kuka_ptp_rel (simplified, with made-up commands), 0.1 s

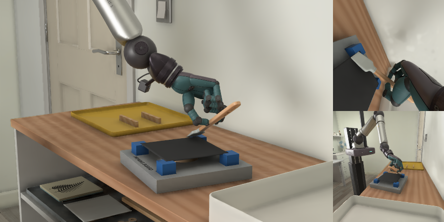R joints -20 55 -28 101 1 -24 -22, 663 -71 111, 30 -55 -78, 92 38 8, 4, tips 18 33 106, 19 59 109, 6 45 63, -10 43 56, -22 42 51. Torso joints 794. Base. Camera 455 -1273 419, 8 97 -22, 100 -8 0

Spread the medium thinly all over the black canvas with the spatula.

PTP_REL {A1 0.75, A2 -2.03, A3 1.02, A4 0.66, A5 -2.28, A6 0.90, A7 -0.16}
GRIP(0.0)
